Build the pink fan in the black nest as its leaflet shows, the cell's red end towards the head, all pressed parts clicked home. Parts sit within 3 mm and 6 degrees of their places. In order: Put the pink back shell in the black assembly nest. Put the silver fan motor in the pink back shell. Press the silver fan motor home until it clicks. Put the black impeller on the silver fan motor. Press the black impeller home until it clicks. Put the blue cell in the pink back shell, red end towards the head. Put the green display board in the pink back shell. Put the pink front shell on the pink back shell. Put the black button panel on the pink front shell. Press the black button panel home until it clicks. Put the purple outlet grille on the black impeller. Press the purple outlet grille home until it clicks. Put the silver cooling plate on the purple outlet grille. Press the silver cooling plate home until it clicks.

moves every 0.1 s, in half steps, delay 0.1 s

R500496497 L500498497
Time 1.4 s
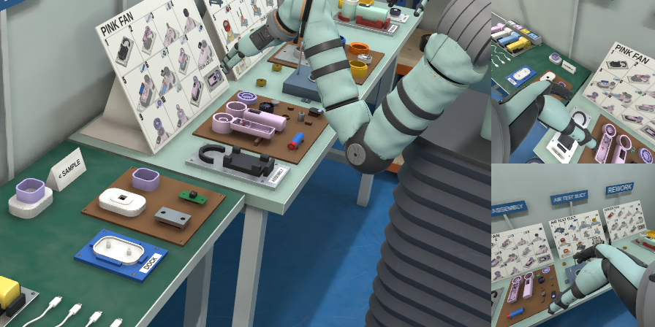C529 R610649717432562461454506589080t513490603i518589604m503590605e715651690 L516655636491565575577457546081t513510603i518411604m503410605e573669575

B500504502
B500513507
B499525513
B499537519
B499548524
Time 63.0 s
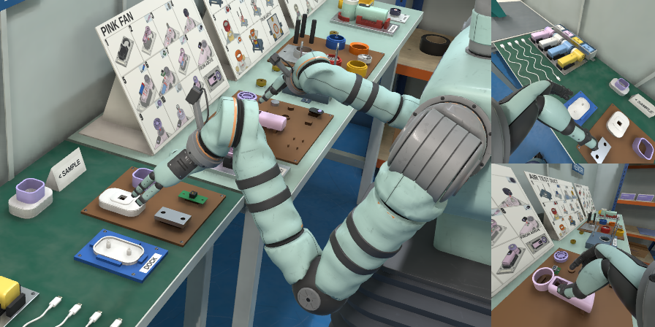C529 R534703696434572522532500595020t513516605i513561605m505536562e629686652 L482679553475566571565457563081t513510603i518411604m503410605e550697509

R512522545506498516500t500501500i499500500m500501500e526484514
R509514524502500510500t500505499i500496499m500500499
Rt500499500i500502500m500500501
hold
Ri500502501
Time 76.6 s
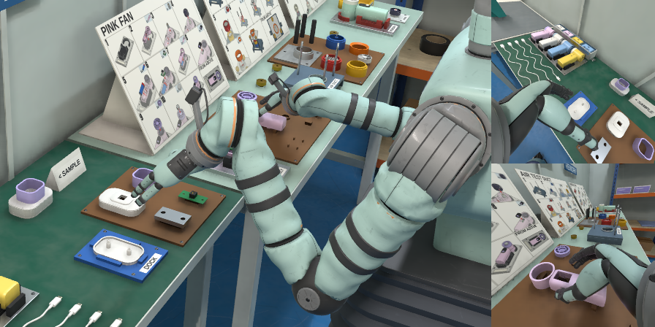C529 R531714694431567528537500593052t512507605i520572606m505572605e625691646 L482679553475566571565457563081t513510603i518411604m503410605e550696509

R497518501e490510484
R501514498e493510486
hold
hold
R501496498
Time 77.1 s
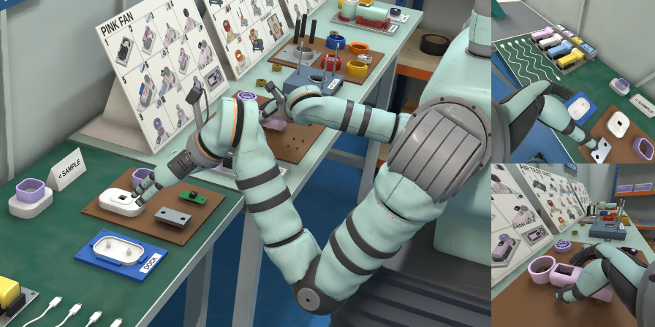C529 R530718694431567527537500593052t512507605i520572606m505572605e624693643 L482679552475566571565457563081t513510603i518411604m503410605e550697510

Rt500502500i500498500m500497500
Rt500504500i500496500m500495500
Ri500496500m500495500
Rt500504500i500495500m500495500
Rt500504500i500495500m500495500
Rt500504500i500495500m500495500
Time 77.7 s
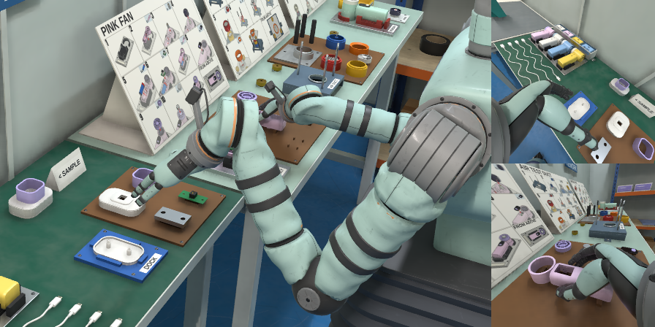C529 R530718694431567527537500593041t513511605i520566606m505565605e624693643 L482679552475566571565457563081t513510603i518411604m503410605e550697510

Rt500504500i500494500m500495500
Rt500504500i500494500m500495500
Rt500504500i500494500m500495500
Rt500501500i500498500m500499500
Rt501506499i499497499m500498499
Rt501512498i499495498m500495498
Rt501514497i499493498m500494497
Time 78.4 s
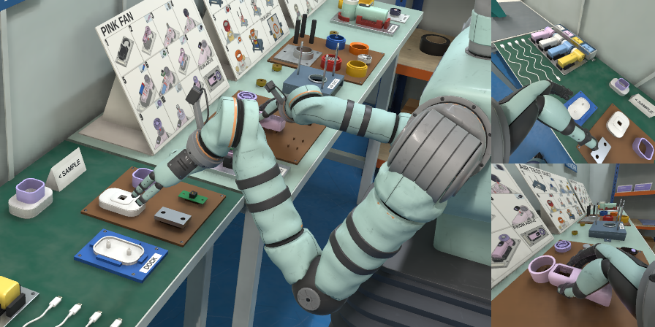C529 R530718694431567527537500593032t513516605i520561605m505560605e624693643 L482679553475566571565457563081t513510603i518411604m503410605e550697510

Rm500494498
Rt501514497i499491498m500493498
hold
hold
R501482498
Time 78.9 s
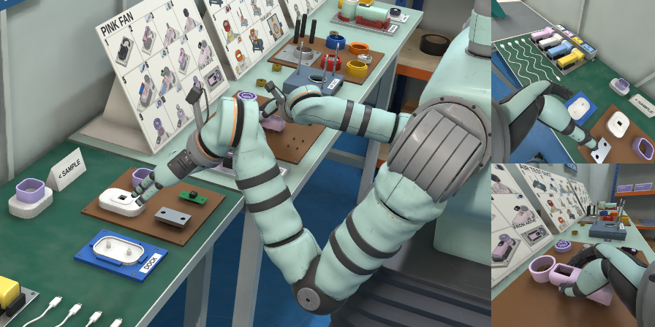C529 R530718694431567527537500593030t513517604i520560605m506560605e624693643 L482679553475566571565457563081t513510603i518411604m503410605e550697510

R501464494
R498450481
R493444468
R488446446e480510477
R484452426e474514466
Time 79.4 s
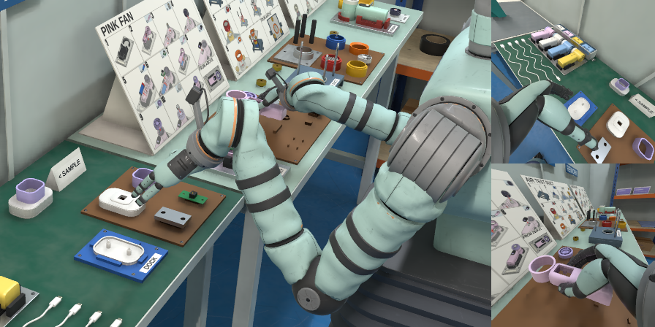C529 R529706687431567527537500593030t513517604i520560605m506560605e622695640 L482679553475566571565457563081t513510603i518411604m503410605e550697509

R480462411500498500500e469520453
R478474401e468520445
R477486399e470518442
R477496399500498500500e472516441
R478504401e478512443
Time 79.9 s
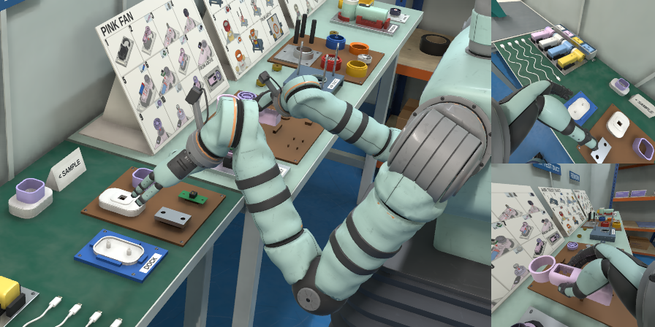C529 R523700661430567526535500594030t513517604i520560605m506560605e614700625 L482679552475566571565457563081t513510603i518411604m503410605e550696509

R481508407e480508449
R484510424499498502500
R488510446
R494504471
hold
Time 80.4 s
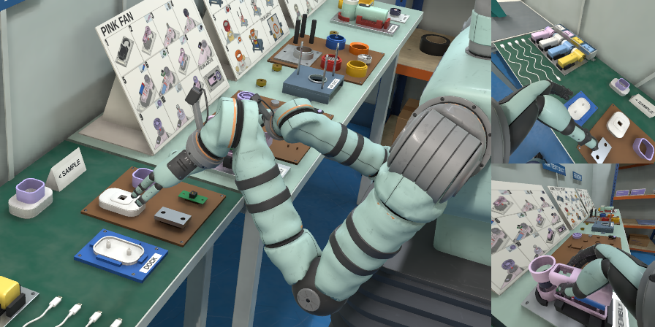C529 R519703643430567526535500594030t513517604i520560605m506559605e610701614 L481679552475566571565457563081t513510603i518411604m503410605e550696509

hold
R503498499
R503498499
R502502501
R504510502
R504516502
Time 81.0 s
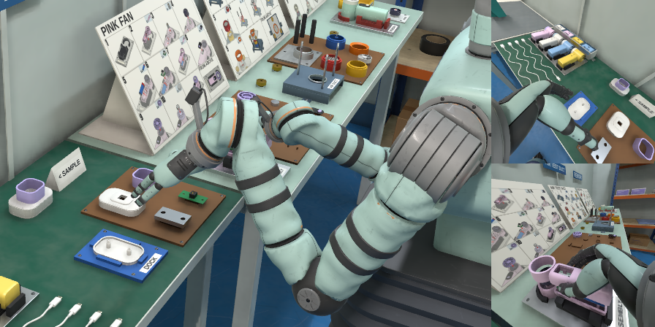C529 R519705643430567525534500594030t513517604i520560605m506560605e611701614 L481679552475566571565457563081t513510603i518411604m503410605e550696509

R504518502498498499500
R502518501i499493499m499493498
R502516501500500500500
R502514501
R503512499
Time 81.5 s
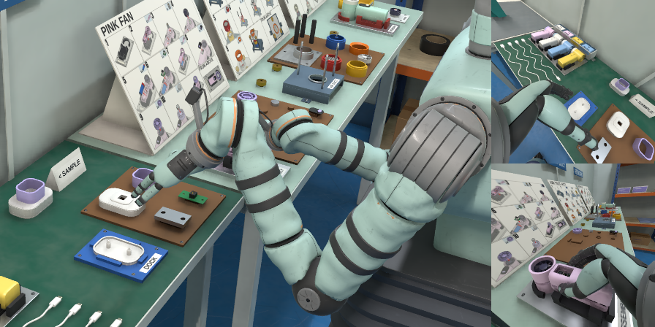C529 R519710644430567525534501594031t513516604i520560605m505560605e613702615 L482679552475566571565457563081t513510603i518411604m503410605e550696509

R501506498
hold
hold
hold
Rt501524493i499487497m500488496
R502502501t503536486i498481494m499482493
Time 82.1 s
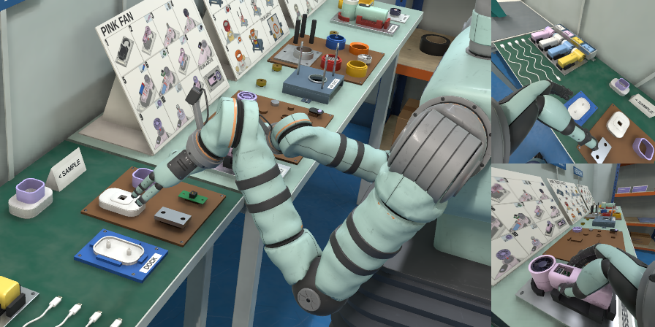C529 R519711644430567525534501594031t513516604i520560605m505560605e613702615 L482679552475566571565457563081t513510603i518411604m503410605e550696509

R500504500t503538484i498479493m499481492e498500508
R500508500t503539483i497479493m499480492e498500508
R500514500e499500506
R497520501
R496524503t503538483
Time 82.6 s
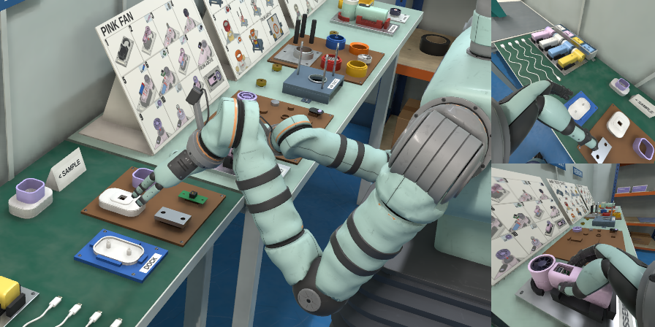C529 R519712644429566525534500594029t514518604i521560605m506559605e613701617 L482679552475565571565457562081t513510603i518411604m503410605e549697509

R496526503
R495526502 L498500504500500500500
hold
hold
hold
R496516503 L496498503
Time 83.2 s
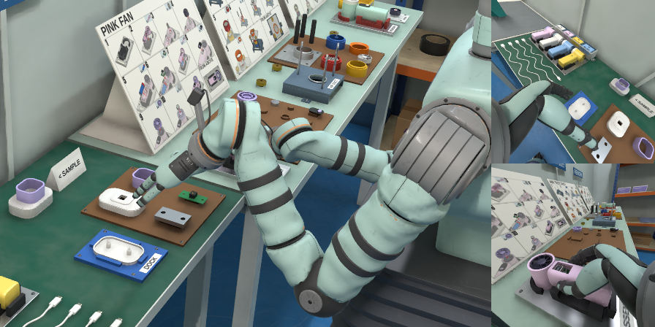C529 R519713643429566525534500594029t518518604i521560605m506560605e614702617 L482679552475565571565457562081t513510603i518411604m503410605e549697509

R499510502
R500504500
R500502500t500530489i497483495m499485494
R502502501t500511498i499494499m500494499
R503502499t501500500i501500500m501500500
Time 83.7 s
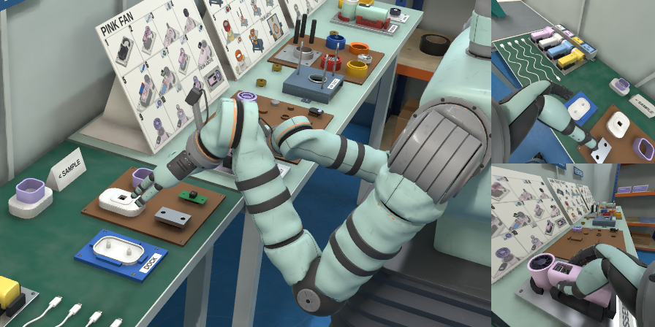C529 R519712644430567525533500594030t517517604i520560605m506560605e614702616 L481679552475565571565457562081t513510603i518411604m503410605e549697509

Rt501499500i501501500m500501500
Rt500499500i500502500m500502500
Rt500499500i500502500m499502500
Rt499495500i499506500m499505500
Rt497492500i499508500m499508500
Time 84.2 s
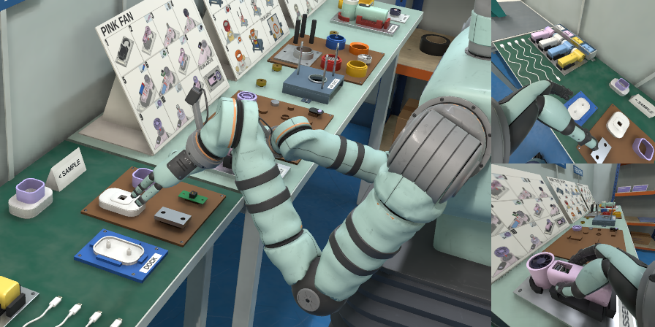C529 R519713644430567525534501594037t518514604i521564606m506563606e614702616 L481679552475565571565457562081t513510603i518411604m503410605e549697509

Rt496495500i499505500m500505500
Rm500503500
Rt498501500
R500486500
R500474500t499501500
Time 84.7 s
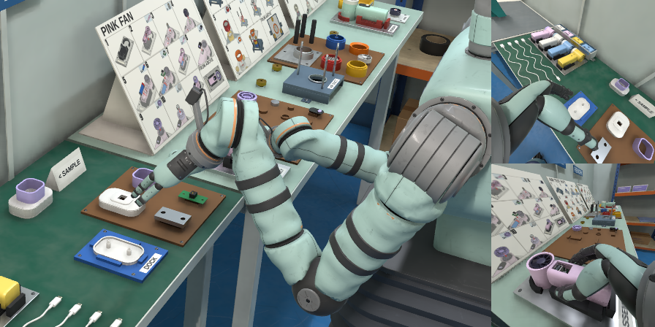C529 R519712644430567525534501594047t514509604i520569606m506569606e613702616 L482679552475565571565457562081t513510603i518411604m503410605e550697509

R503466499
R503462499e489498499
R503466499
R500472500
R500482500
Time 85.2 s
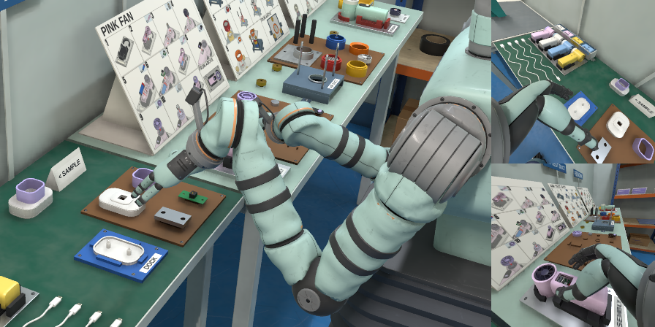C529 R519704644430567524534501594046t513510604i520569606m506569606e611701615 L482679552475565571565457562081t513510603i518411604m503410605e550697509

hold
hold
hold
R503498499
hold
R503498499
hold
R502498501
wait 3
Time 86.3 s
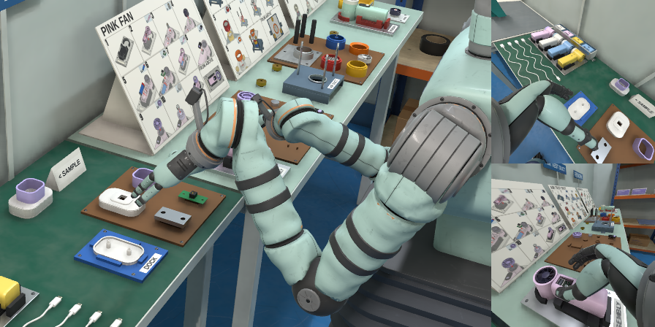C529 R519703644430567525534501594046t513510604i520569606m506569606e611702615 L481679552475565571565457562081t513510603i518411604m503410605e550697509

Rt500498500i499503500m499496498
Rt500492501i497509501m498484490
Rt500485500i495516499m499473476
Rt500483499i495516498m500473465
Rt500487498i495511497m502485470
Rm501494481
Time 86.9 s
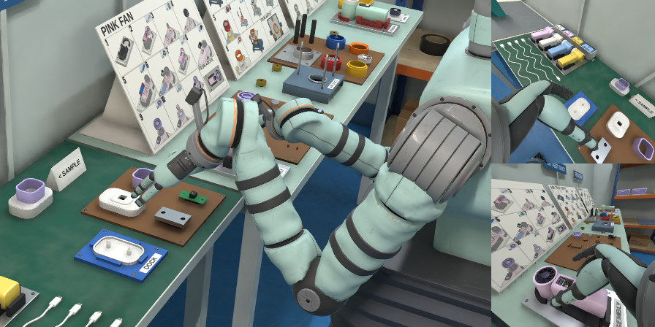C529 R519703644430567525534501594058t513492604i515587604m505538571e611702615 L481679552475565571565457562081t513510603i518411604m503410605e550697509

hold
Rm500499496
hold
hold
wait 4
R517494517498502495500t500507501i500495501
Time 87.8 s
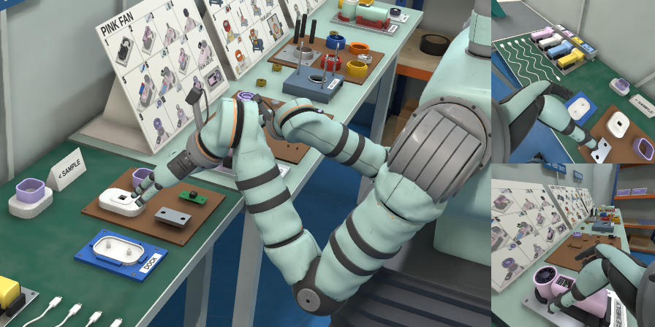C529 R519703644430567525534501594060t513490603i513589603m505536563e611702615 L481679552475565571565457562081t513510603i518411604m503410605e550697509

R534492536496502489500t500510499i500487496
R546488552496504485500t500513494i500482488e516500518
R556486566493504481500t500513487i500486487e514498522
R561488573491504481500t500511488i501490491e513498519
R562490575492506479500t500511492i500497498e509498518
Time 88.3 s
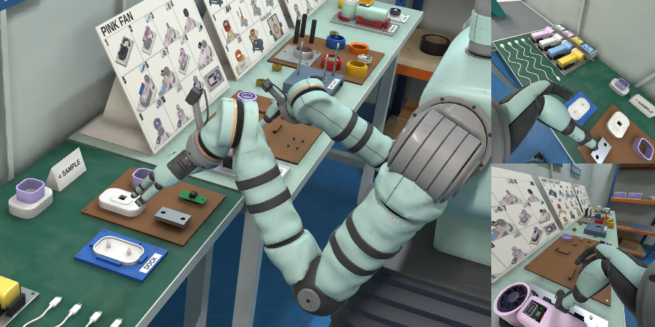C529 R532701659441578522537501593032t513508594i513568592m505536563e615701618 L482679552475565571565457562081t513510603i518411604m503410605e550697509

R562492575492506479500i500496500e509496524
R563492573492506479500t500504499i500497500e509494533
R563494573492506479500e508492535
R562494575492506479500t500509498i501491497m500500498e504492530
R562494575492506479500t500501500i500498500m500500499e503490532
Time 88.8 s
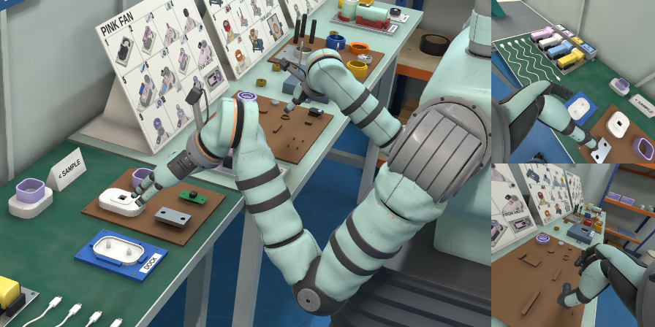C529 R550701680459590518541501591021t513516590i514562591m505536562e618700627 L482679552475565571565457562081t513510603i518411604m503410605e550697509

R561498573492506479500t500507499i501492498m500500498e504490535
R560502570491506481500t500497500i499504501m500500501e507488536
R558508569493504481500t500497500
R554516565493504481500
R551522557492504483500
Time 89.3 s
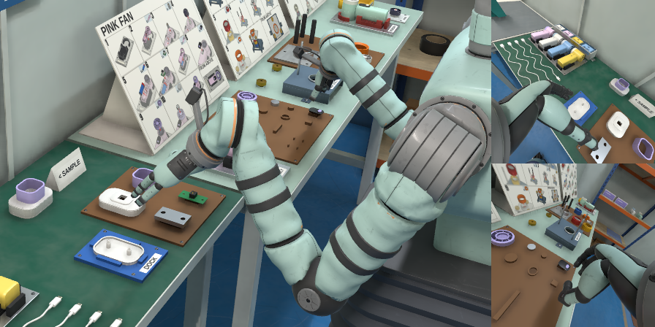C529 R566704700477597511545500589021t513516590i514563591m505536562e621696636 L482679552475565571565457562081t513510603i518411604m503410605e550697509

R541522545494504489500
R530516534497504492500e519488526
R518506517
R507500503501500498500
hold
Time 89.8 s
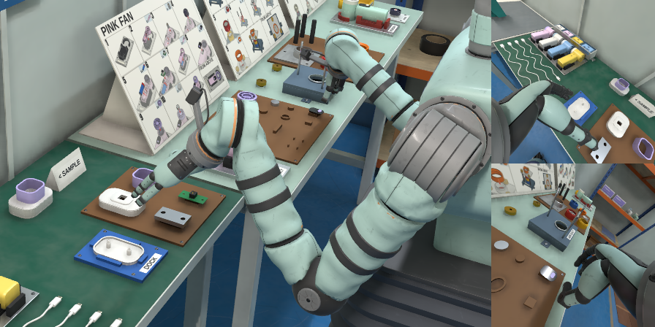C529 R574708708484598508547500588022t513516590i513563591m505536562e624694641 L482679553475566571565457562081t513510603i518411604m503410605e550697509

hold
hold
R499496497
hold
R500496496
hold
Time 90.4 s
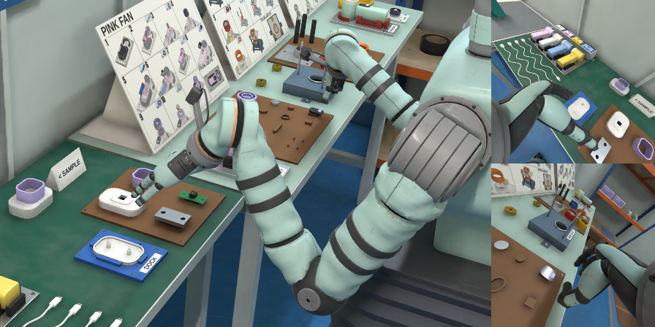C529 R573708708484598508547500588022t513516590i513563591m505536562e624694641 L482679552475566571565457562081t513510603i518411604m503410605e550697509

hold
R501496498
R498498499
R493506506
R485518513
R479528517
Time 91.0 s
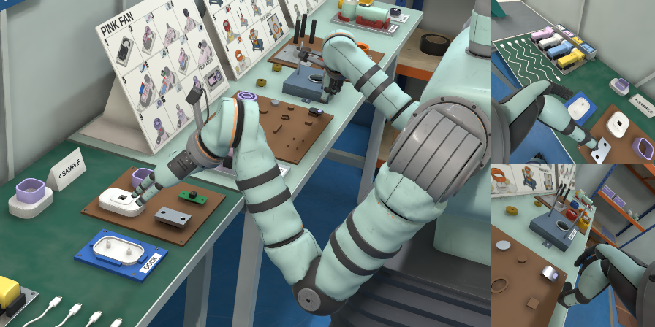C529 R571710709485598508547500588022t513516590i513563591m505536562e624693643 L482679552475565571565457562081t513510603i518411604m503410605e550697509

R478532519500502500500
R485532513
R491528505500500500500
R497520501
R501514498
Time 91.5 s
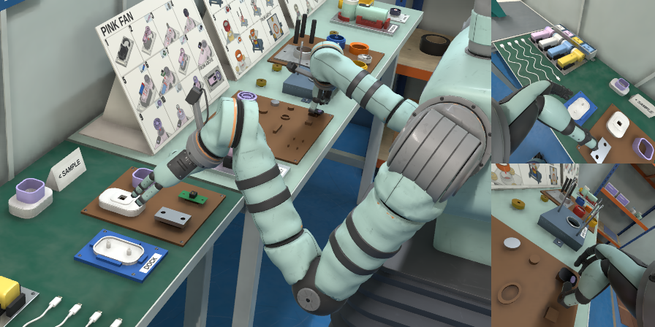C529 R567719713485599508548500588022t513516590i513563591m505536562e622692645 L482679552475566571565457562081t513510603i518411604m503410605e550697509

R502506496
hold
R501496498
Rt500503500i500498500
Rt501505500i501495500
hold
Ri501495500
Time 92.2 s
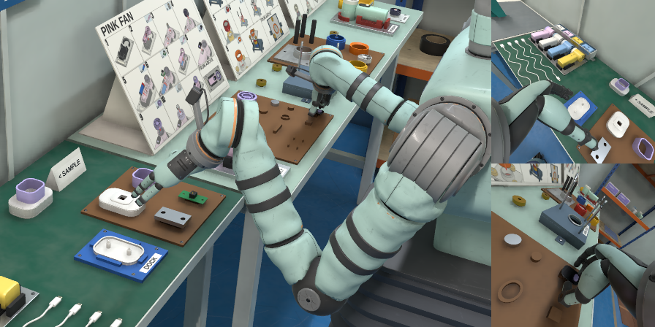C529 R567721713485599508548500588017t514519590i514560591m505536562e623692645 L482679552475566571565457562081t513510603i518411604m503410605e550697509

Rt500502500i500496500
Ri500496500
Rt500502500i500496500
Rt501503500i501496500
Rt501503500i501496500
